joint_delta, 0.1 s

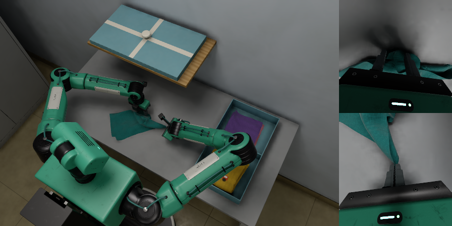R joints 102 30 -128 117 59 -28 15, 513 -25 22, 23 50 -84, 97 -6 23, 2. L joints 80 40 -94 108 79 -83 -111, 537 160 20, -1 1 -100, 0 -100 -1, 44. Torso joints 583. Base. Camera -51 -509 1452, 39 32 -86, 52 -85 -8

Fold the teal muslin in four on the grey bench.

R499499500499500500500498 L498499499498498502499500 B500500500
